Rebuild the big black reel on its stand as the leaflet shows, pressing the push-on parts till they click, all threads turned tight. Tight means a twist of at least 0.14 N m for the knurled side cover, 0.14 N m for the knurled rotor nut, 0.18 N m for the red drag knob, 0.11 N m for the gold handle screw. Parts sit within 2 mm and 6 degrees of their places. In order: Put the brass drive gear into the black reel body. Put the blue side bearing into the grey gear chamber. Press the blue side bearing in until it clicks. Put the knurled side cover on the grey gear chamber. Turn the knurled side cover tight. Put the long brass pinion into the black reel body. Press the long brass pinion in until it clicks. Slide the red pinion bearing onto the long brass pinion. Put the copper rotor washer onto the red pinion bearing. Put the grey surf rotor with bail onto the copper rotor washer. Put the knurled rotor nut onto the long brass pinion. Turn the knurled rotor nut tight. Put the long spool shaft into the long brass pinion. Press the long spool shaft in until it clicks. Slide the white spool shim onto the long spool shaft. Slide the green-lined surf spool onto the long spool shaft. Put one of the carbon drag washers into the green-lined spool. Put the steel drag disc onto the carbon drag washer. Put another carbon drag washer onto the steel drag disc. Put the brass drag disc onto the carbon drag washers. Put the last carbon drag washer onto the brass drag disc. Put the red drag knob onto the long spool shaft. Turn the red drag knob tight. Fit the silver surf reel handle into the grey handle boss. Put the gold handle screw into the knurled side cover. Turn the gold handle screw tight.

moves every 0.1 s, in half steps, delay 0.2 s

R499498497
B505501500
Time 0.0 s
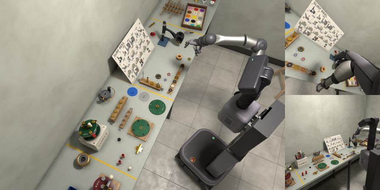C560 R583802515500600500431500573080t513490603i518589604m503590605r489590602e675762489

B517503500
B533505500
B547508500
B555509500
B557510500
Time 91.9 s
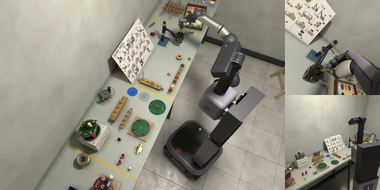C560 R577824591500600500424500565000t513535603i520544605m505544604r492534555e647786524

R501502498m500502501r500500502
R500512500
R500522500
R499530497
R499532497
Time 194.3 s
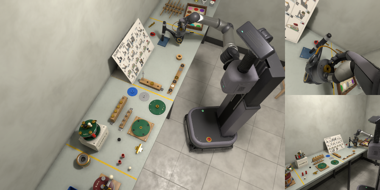C560 R576824592500600500450500587030t512518604i520560605m505561606r492534555e658811575

R501482498
hold
hold
hold
hold
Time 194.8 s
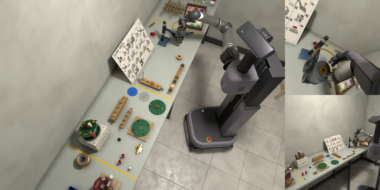C560 R576820592500600500450500587030t512518604i520560605m505561606r492534555e656810575

Rt513504500i500509501m500504501r500499501
Rt534522494i501528497m500521503r500499513
Rt543539481i502545488m500542498r497521540
Rt531552467i502548478m499553487r494564540
Rt503553461i501530482m499542482r494583517
Rt491535473i500514489m499524485r497567491
Rt493515487i500505495
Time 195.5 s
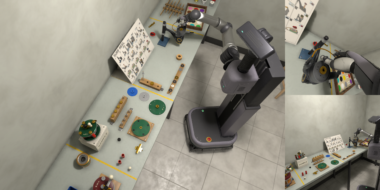C560 R576820592500600500450500587037t557551589i522603596m505600605r489551594e656810575

Rt497501500i497494506m499500500r500509492
Rt498488508i492469520m499470514r500485509
Rt490476512i493441522m500429504r503441511
Rt479466507i496433512m501422475r505420483
Rt471463496i499455502m502445461r505436461
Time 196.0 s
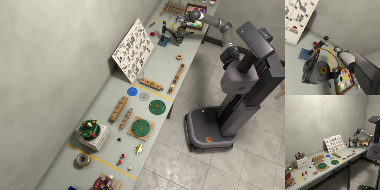C560 R576820592500600500450500587018t550582566i519609593m504616596r486615588e656810575

Rt479474494i500475496m501480469r503472459
Rt488486496i500491498
Rt495494498m500498494
Rt497497498i500498500m500499496r500500497
R502500496502496501500t499499499r500500499
